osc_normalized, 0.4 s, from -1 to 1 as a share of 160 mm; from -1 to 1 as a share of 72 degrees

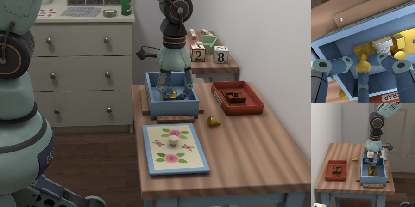R 377 67 47, 1 -1 -100, 67 74 0, 19, tips 0 -17 146, 15 9 146, -16 10 146. Base. Camera 346 -911 541, -1 88 -47, 100 3 2

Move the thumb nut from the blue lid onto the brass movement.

[-0.001, 0.004, -0.005, 0.000, 0.000, -0.167, 0.61, 0.000, -0.085, 0.030, 0.112, 0.057, 0.048, -0.103, 0.060, 0.046, 0.000, 0.000, 0.000]
